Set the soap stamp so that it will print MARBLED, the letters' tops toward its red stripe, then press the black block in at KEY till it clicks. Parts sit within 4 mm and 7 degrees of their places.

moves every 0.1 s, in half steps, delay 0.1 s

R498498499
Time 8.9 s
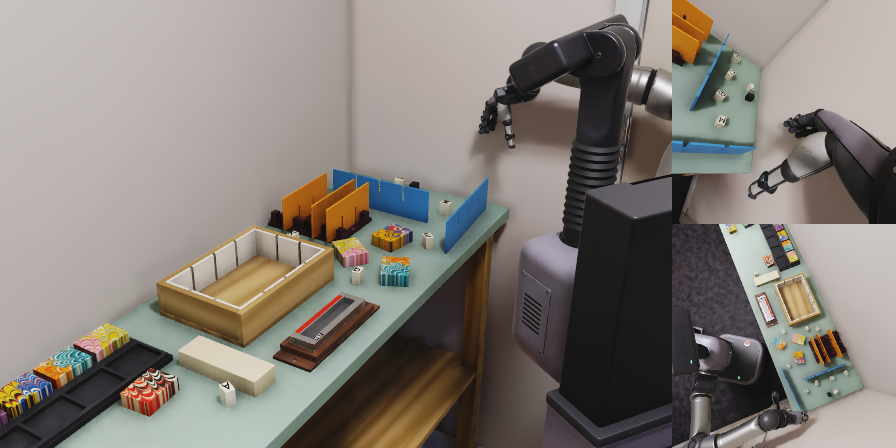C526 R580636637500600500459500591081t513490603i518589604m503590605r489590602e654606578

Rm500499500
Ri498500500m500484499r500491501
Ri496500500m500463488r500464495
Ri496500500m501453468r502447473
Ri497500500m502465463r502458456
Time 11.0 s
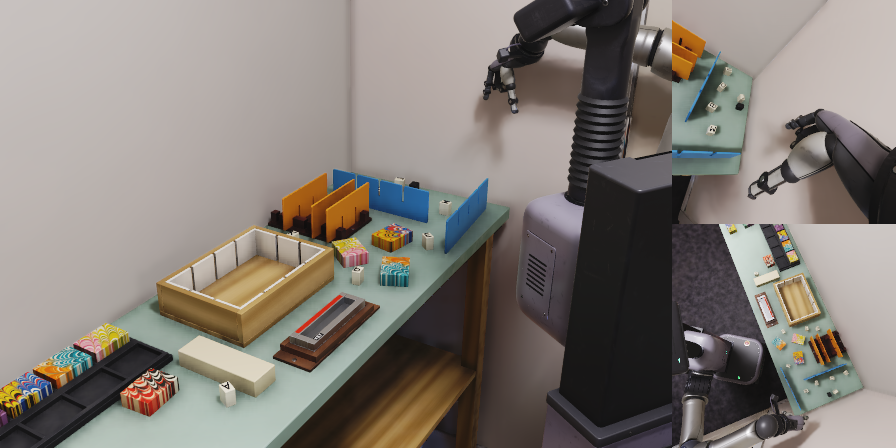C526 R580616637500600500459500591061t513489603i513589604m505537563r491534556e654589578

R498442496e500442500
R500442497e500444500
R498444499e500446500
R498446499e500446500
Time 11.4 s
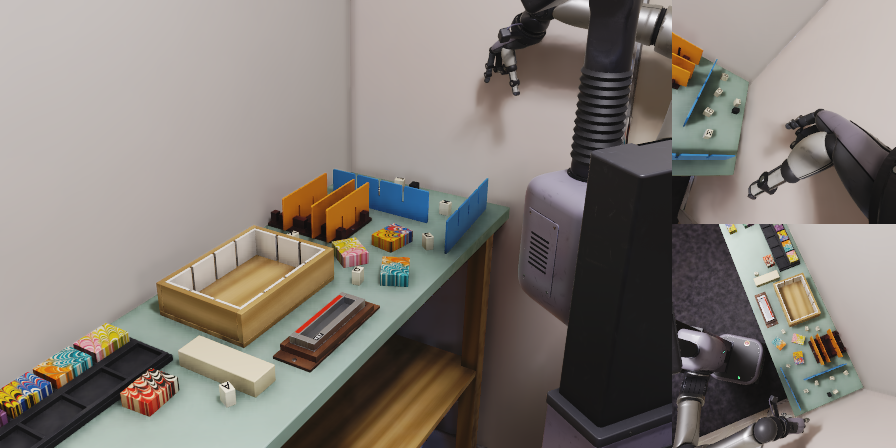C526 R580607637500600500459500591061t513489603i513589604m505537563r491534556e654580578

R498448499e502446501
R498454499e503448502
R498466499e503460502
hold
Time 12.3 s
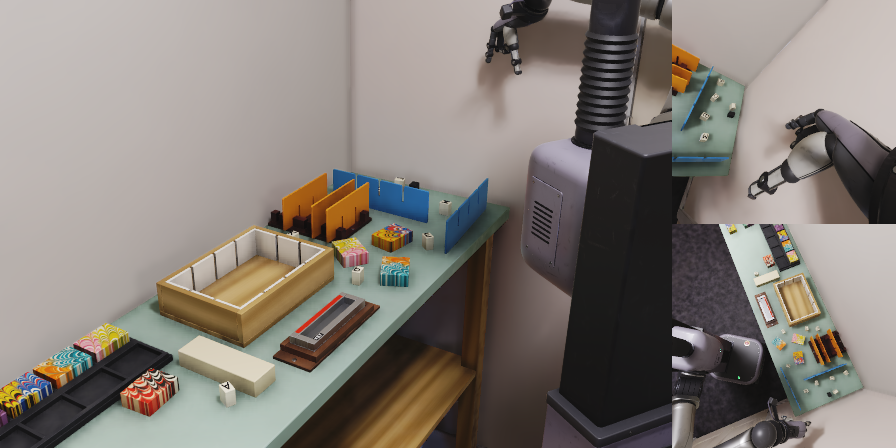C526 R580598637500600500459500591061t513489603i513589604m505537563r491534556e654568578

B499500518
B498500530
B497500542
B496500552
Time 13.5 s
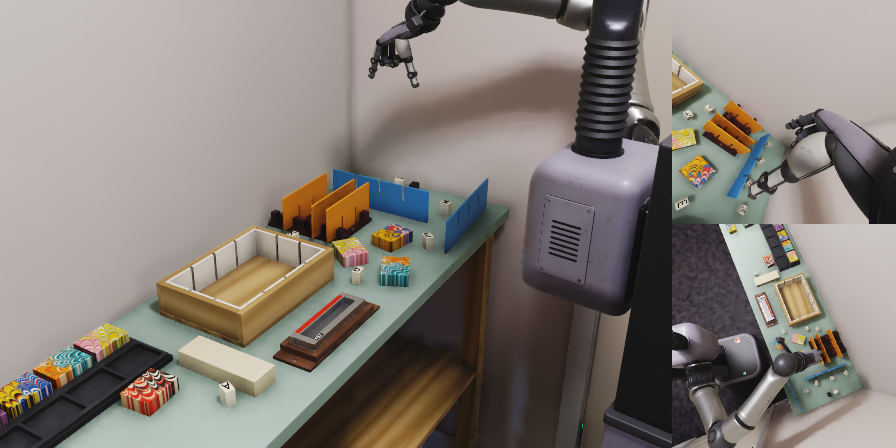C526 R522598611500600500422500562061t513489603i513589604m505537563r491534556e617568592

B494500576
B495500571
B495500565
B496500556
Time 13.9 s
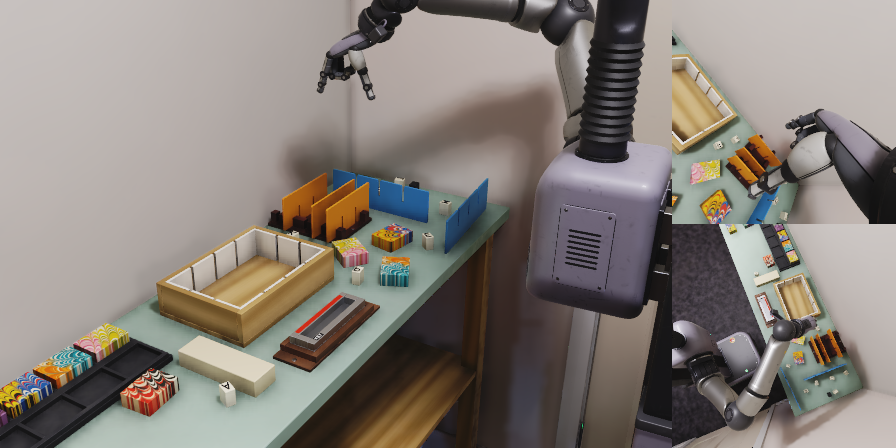C526 R500598591500600500410500544061t513489603i513589604m505537563r491534556e597568593

B496500546
B497500536
B498500526
B499500514
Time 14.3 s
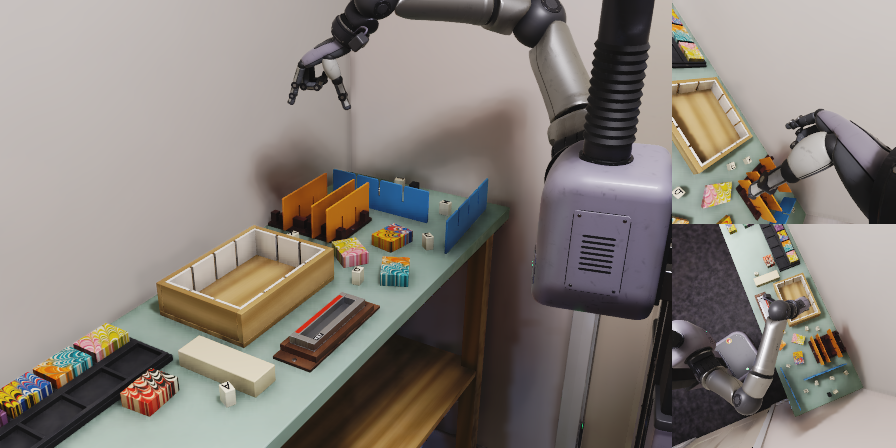C526 R490598577500600500405500532061t513489603i513589604m505537563r491534556e585568591

hold
hold
hold
hold
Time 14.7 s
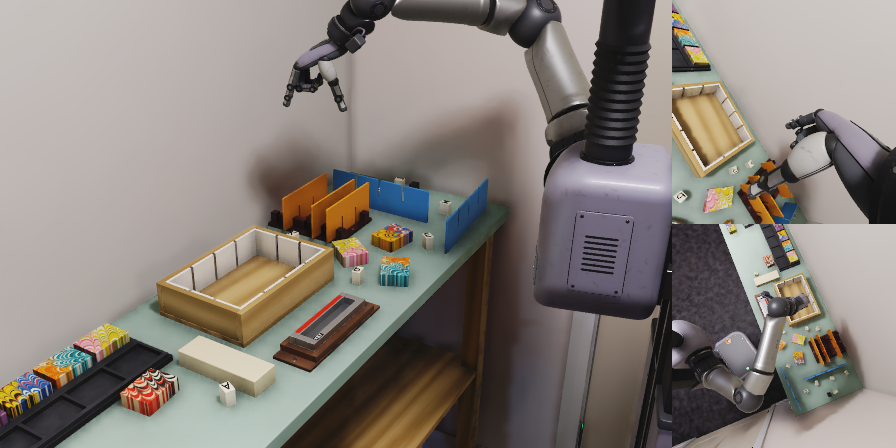C526 R489598575500600500405500531061t513489603i513589604m505537563r491534556e582568591

hold
R515510513500502500500t500508501i500492501
R534522532500504500500t500512501i500489501
R559542554500508500500t500513501i500486501
R578556573500510500500t500512500i500488500e574574555
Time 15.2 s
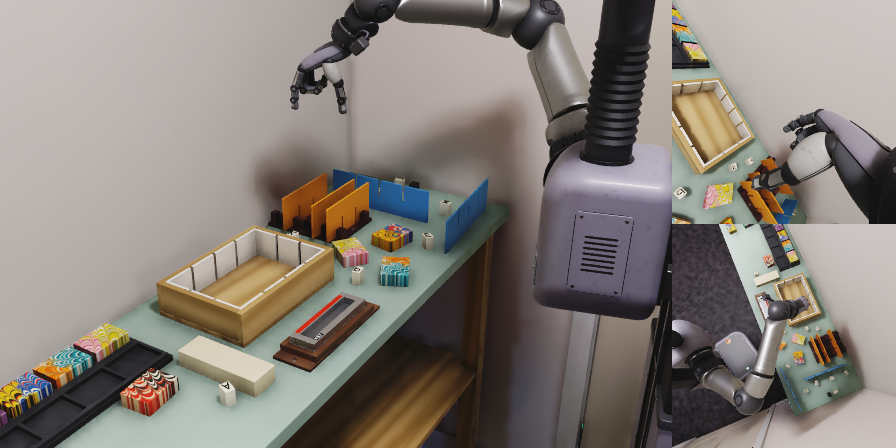C526 R492600578500600500405500532047t513499605i513579605m505537563r491534556e584569592

R595568587500510500500t500505500i500494500e584610565
R603576597500512500500t500505500i500496500e590640564
R608582604500512500500t500508500i500492500m500500499r500500499e592656550
R611584606501514498500t500502500i500499500e592664533
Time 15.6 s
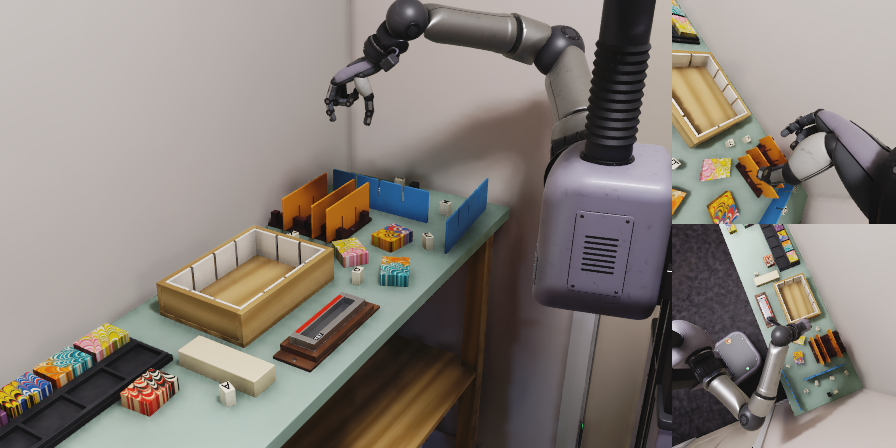C526 R506611592499600500407500537034t513507605i513570605m505537563r491534556e597584601

R612588604501514498500t500508499i500492499
R612590604501514498500t500498500i500503500
R610592605501514498500t500498500
R609594602501514498500m500500501
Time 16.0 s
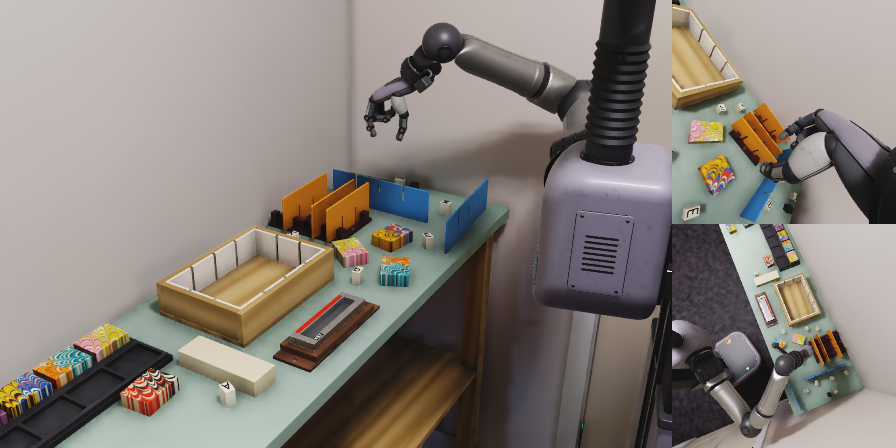C526 R524625609499600500410499544027t513512604i513566605m505537562r491534555e611609605

R606596602500514497500
R606600600500514497500
R603606597501514498500e556600439
R599610592501512498500e548586439
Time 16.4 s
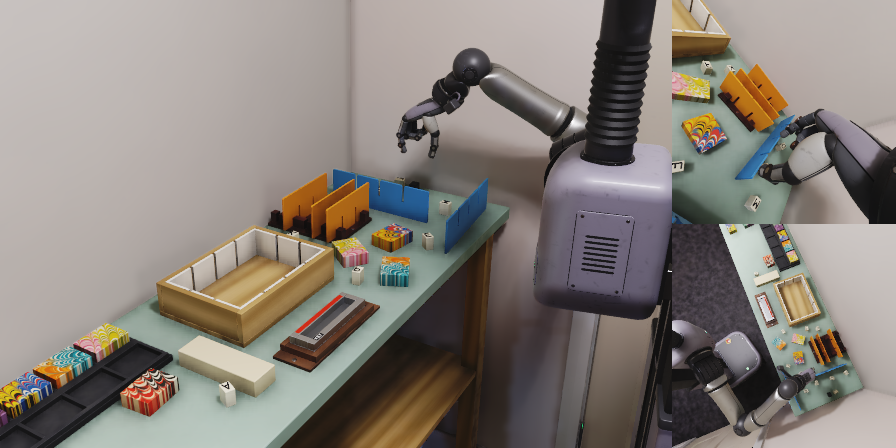C526 R541640625500600499414500550031t513510604i513569605m505537563r491534555e623630599

R587610581501510498500e540570443
R573606566501508498500e533552450
R549594545501506498500e525536461
R529578525e517526473
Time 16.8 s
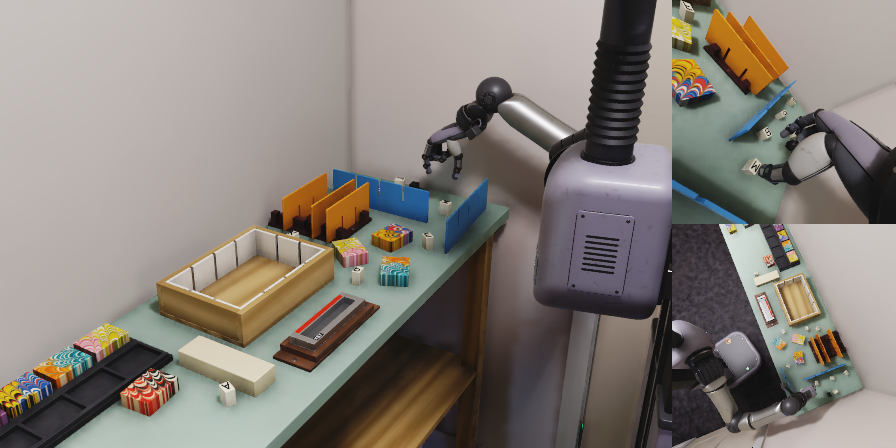C526 R555659639500600500417500555031t513509604i513569605m505537563r491534555e631644588

R512556511
R502538504500502500500
hold
R498510499
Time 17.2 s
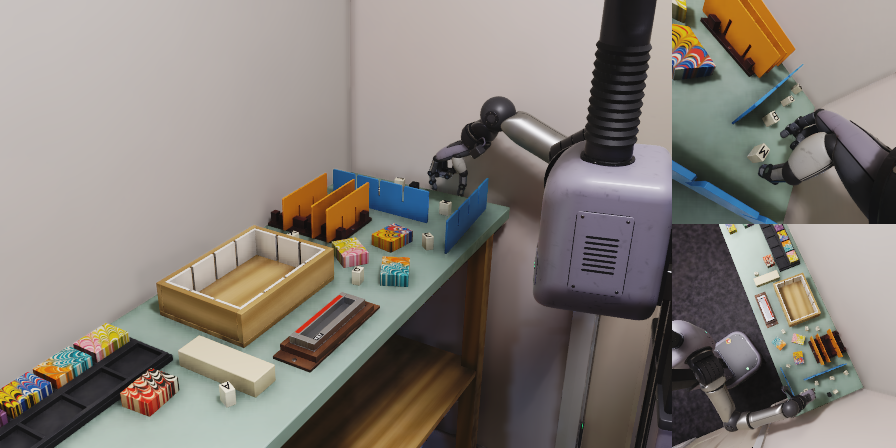C526 R557666641500600500417500556031t513509604i513569605m505537563r491534555e632646586

hold
hold
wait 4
R498496496
hold
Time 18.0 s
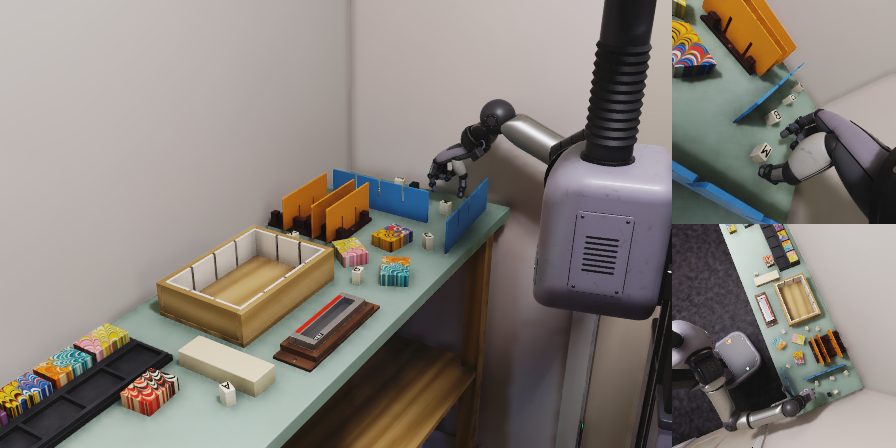C526 R557667641500600500417500556031t513509604i513569605m505537563r491534555e632646585

hold
R498498499
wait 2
R497510500t500506500i500495500
R497520500
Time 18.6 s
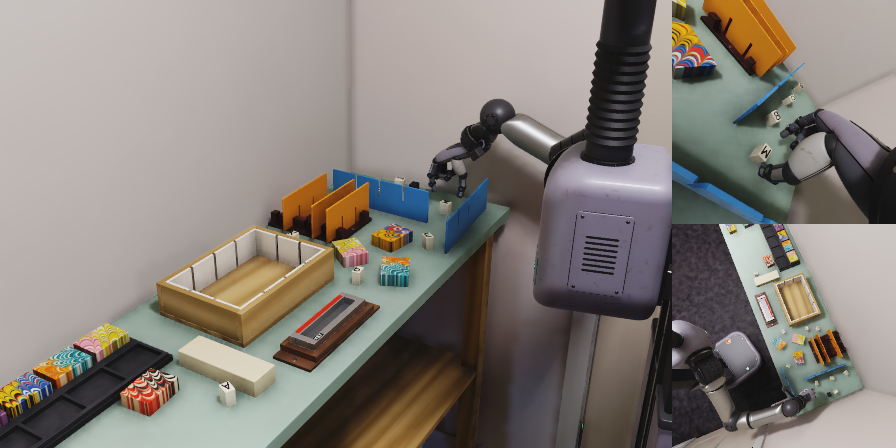C526 R557667640500600500417500556031t513510604i513569605m505537563r491534555e632646586

R497532500i500495500
R497536500t500504500i500495500
R497532500t500504500i500495500e499512492
R498526499t500504500i500495500
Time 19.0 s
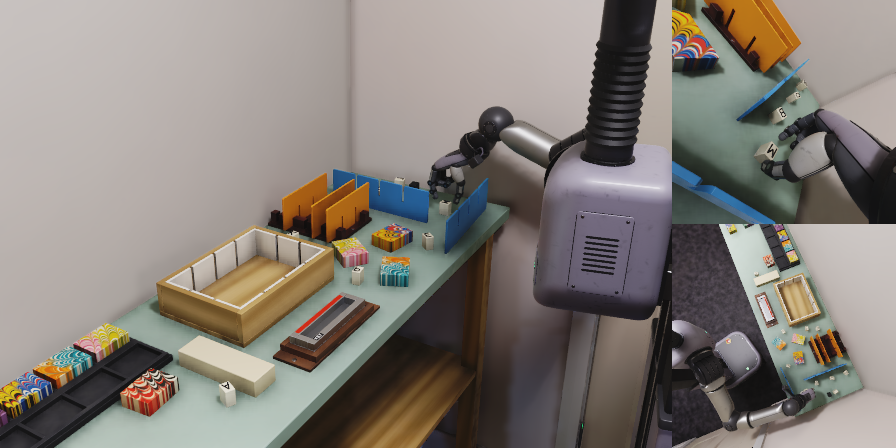C526 R556672641500600500417500556021t513516605i513562605m505537563r491534555e633646585

Rt500504500i500495500
Rt500504500i500495500
Rt500504500i500495500
Rt500505500i500495500
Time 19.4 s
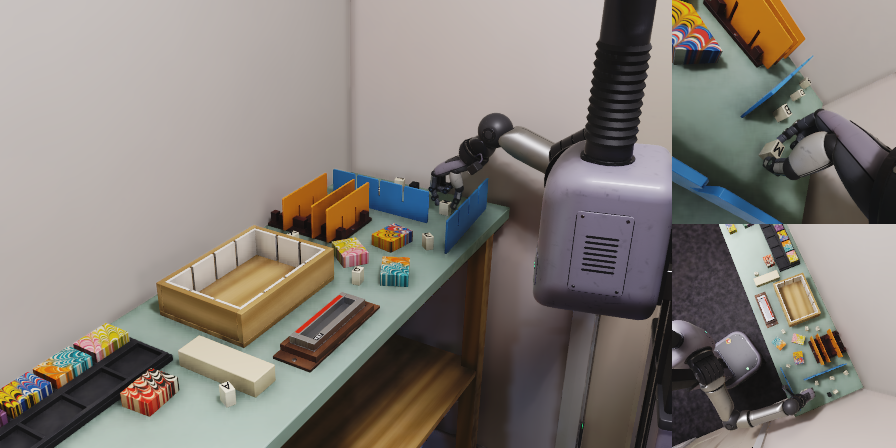C526 R556674641500600500417500556014t513521605i513557606m505537563r491534555e632648584

R498496499t500505500i500495500
R498488499t500501499i500498499
R498464499t500505498i500494498m500500499
R498436496500498500500t500509497i501490497m500500497r500500498
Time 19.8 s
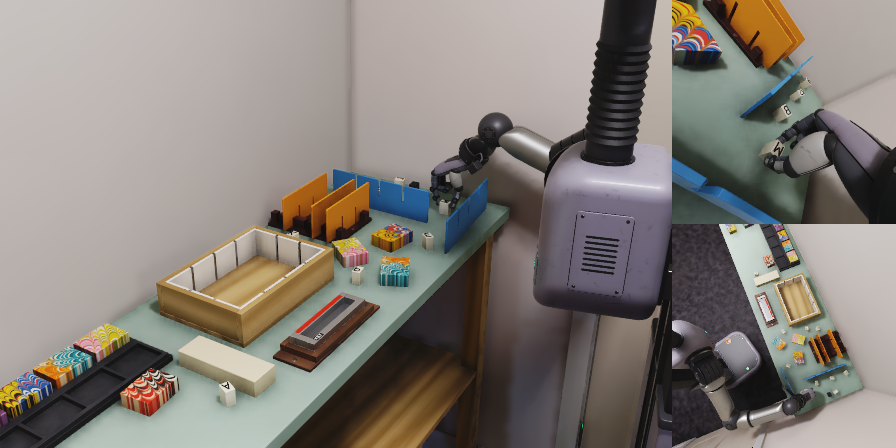C526 R556674641500600500417500556011t513522605i513554606m505537563r491534555e632648584

R493402485500488500500t501512497i502489497e490474525
R485384472500474500500m500500497r500500497e485470531
R473392449500454500500m500500497e480470532
R462418429500438500500r500500498e483474527
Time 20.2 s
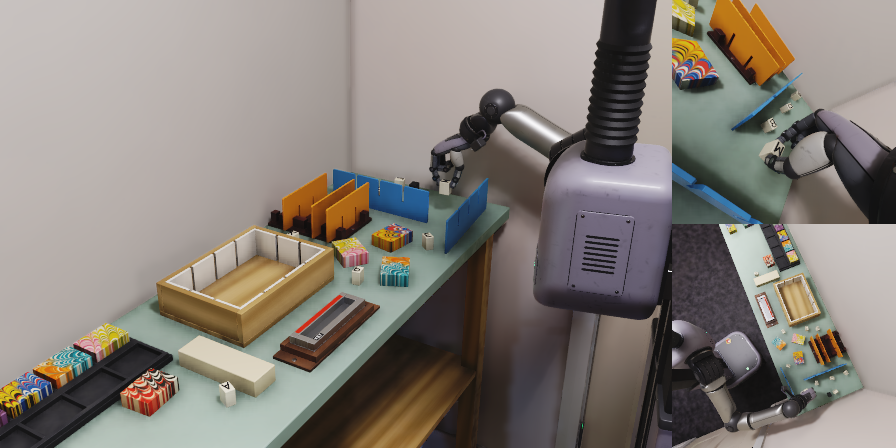C526 R555659639500600500413500550009t513523604i514553605m505537559r491534553e631644587

R454446416500426500500m500500497r500500498e481478523
R452466409500420500500e481480523
R450480408500418500500m500500498r500501498e479480522
R451488406500418500500m500500498r500501498e478478524
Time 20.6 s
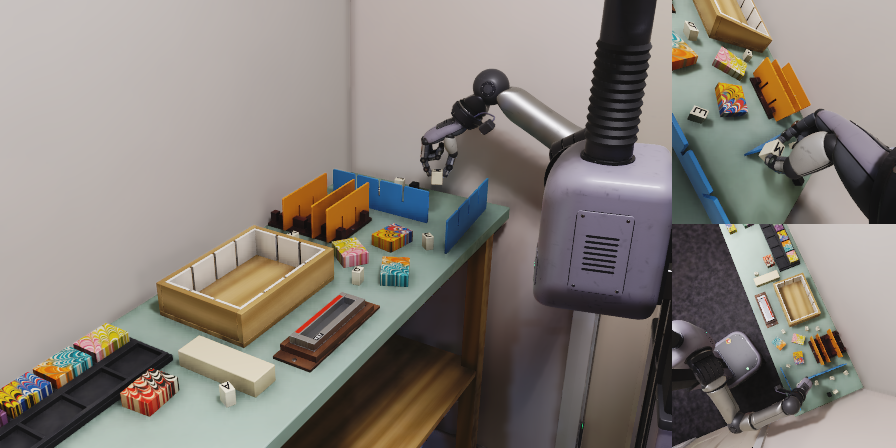C526 R548651626500600500401500513009t513523604i514553605m505537556r491534550e628640591

R451494406500418500500e474474526
R451496406500418500500m500500498r500501498
R452498409500420500500
R452498409499420502500e469432537
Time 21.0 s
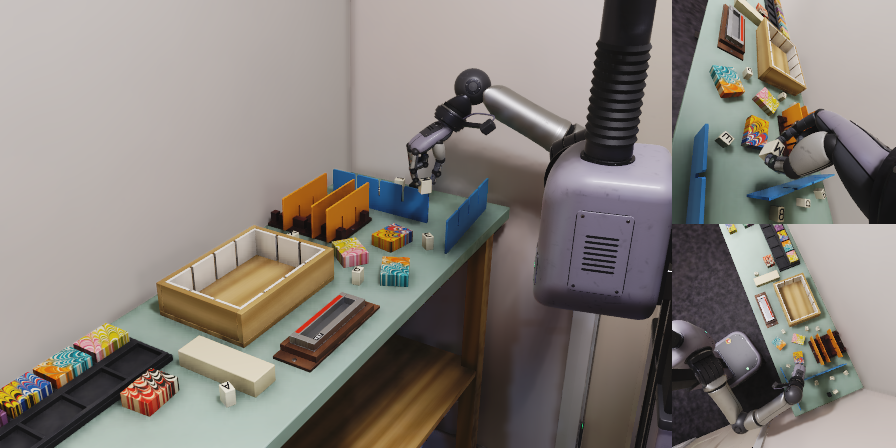C526 R539649610500600501407501464009t513523604i514553605m505537554r491535548e623635597

R452500409499420502500e463422538
R451500406497418500500e452408540
R451500406498418499500
R451500406498418499500
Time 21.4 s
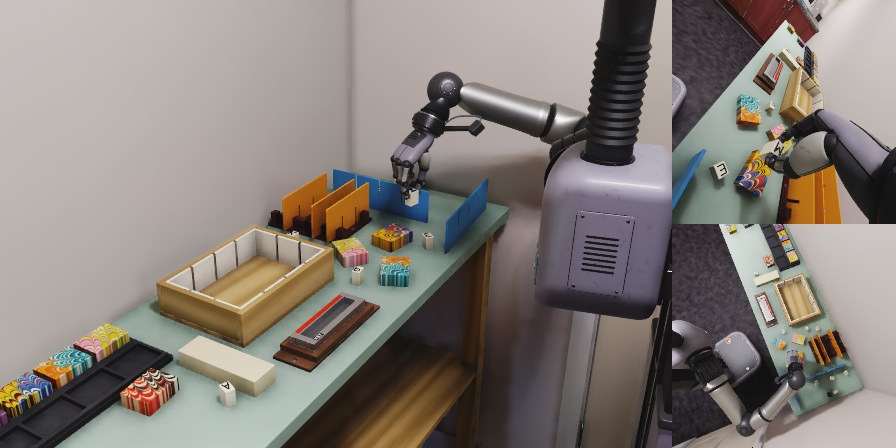C526 R533650598500600500428500431009t513523604i514553605m505537553r491535547e619625601

R452500409500420500500
R452500409499420502500
R452498409499420502500e386374498
R450498408499420502500
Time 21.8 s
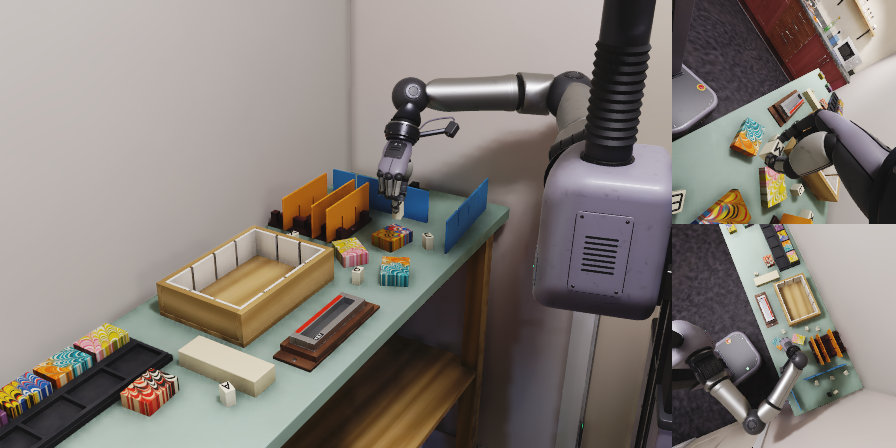C526 R525650583500600501464501407009t513523604i514553605m505537553r491535547e606606606

R451500406500418500500
R451500404500418500500
R451500404500418500500
R451500404497418500500t503511497m500501499r500501499
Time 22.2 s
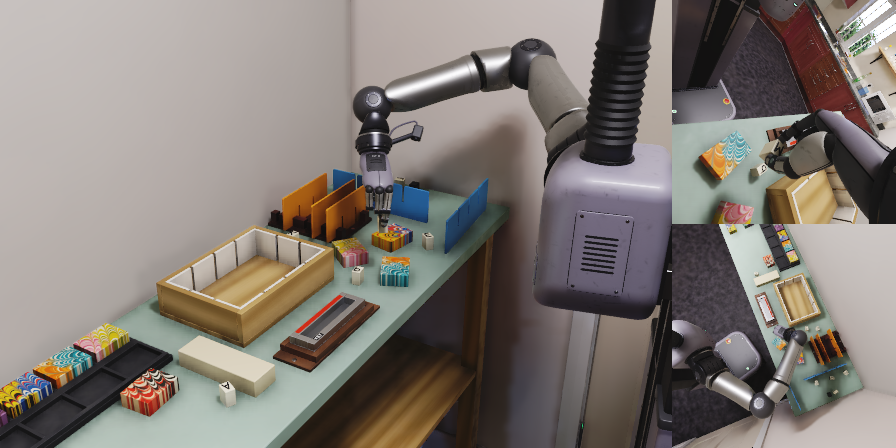C526 R517650569500600501508501400009t513523604i514553605m505537553r491535547e586590603

R452504405497418500500
R452508405497418500500
R454514406499420502500
R453524408499420502500
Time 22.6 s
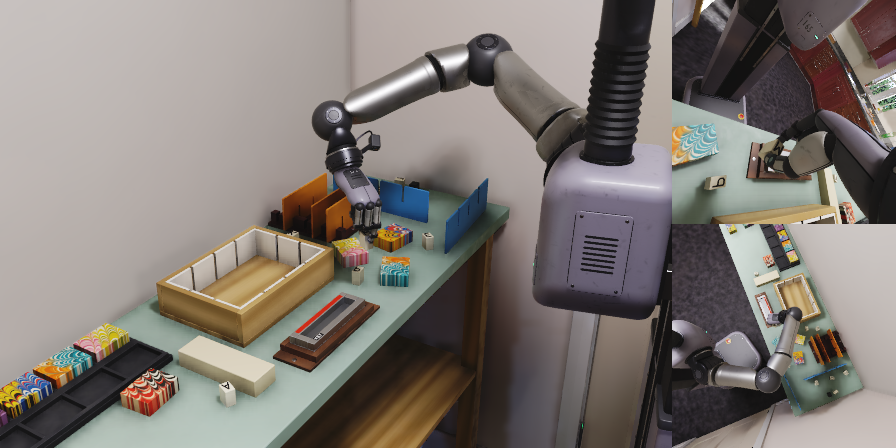C526 R510650555500600500550500414010t514523604i514553605m505538552r491536546e565585595

R458538414500426500500
R463552425500436500500
R475560445500456500500
R484560467499472502500t500511497
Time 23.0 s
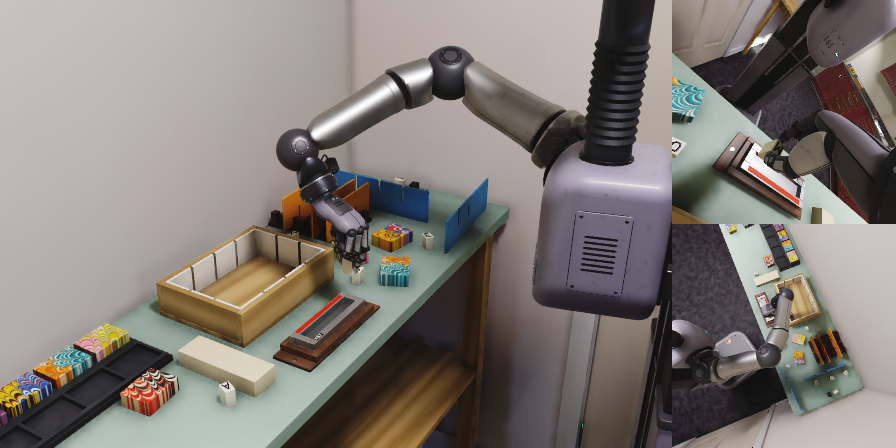C526 R503657542500600500580500440010t515523604i514553605m505538552r491536546e547588582

R494548484
R497532493
hold
R501508498502500501500
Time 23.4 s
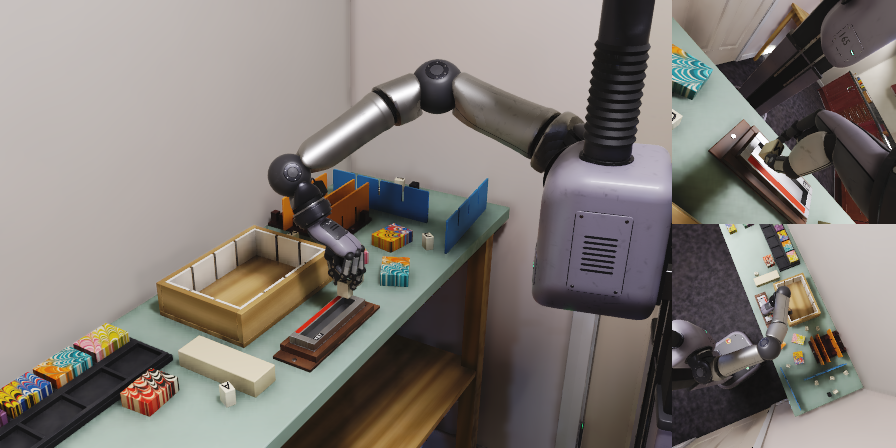C526 R501664539500600499585500447010t514524604i514553605m505538552r491536546e541592578

hold
hold
R501498498
hold
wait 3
